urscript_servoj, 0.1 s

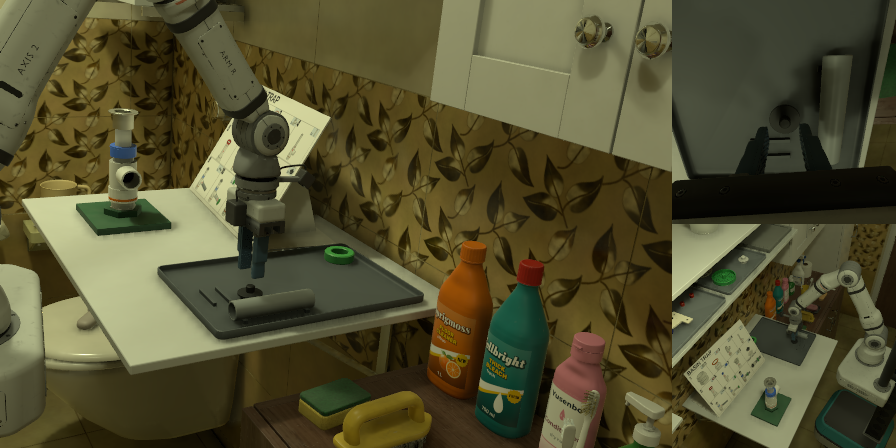R joints -16 25 119 0 37 3, 490 127 63, -1 0 -100, 24 -97 0, 33. Torso joints 549. Base. Camera 158 -966 525, 38 87 -31, 93 -37 9
servoj([-0.2867, 0.4290, 2.0795, 0.0011, 0.6403, 0.0454])
rq_move(177)
set_torso([0.549])
set_base([0.000, 0.000, 0.0000])

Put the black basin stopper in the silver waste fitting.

servoj([-0.2864, 0.4712, 2.0871, 0.0012, 0.5901, 0.0452])
set_base([0.000, 0.000, 0.0001])
